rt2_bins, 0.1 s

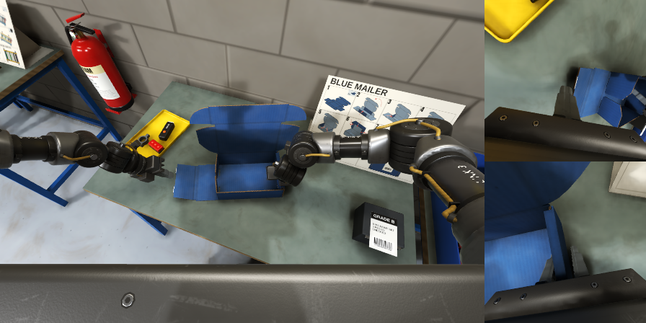R 514 -136 25, 45 -2 -89, 5 -100 5, 23. L 501 271 34, 19 -48 -85, 3 -87 50, 0. Base. Head 0 58. Camera 115 3 744, 53 0 -85, 0 -100 0

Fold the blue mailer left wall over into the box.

0 128 128 128 128 128 128 201 128 127 127 128 128 128 254 128 128 128 128 128
